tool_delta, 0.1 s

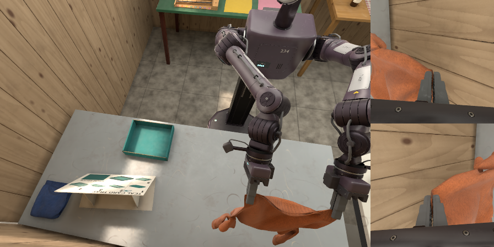R 171 632 88, -14 64 -75, 11 77 63, 3. L 403 632 48, -13 64 -75, -10 -77 -63, 3. Base. Camera 1231, -2 88 47, 100 3 0

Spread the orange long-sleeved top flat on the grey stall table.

R500501503500500500497 L500499503500500500497 B500500500
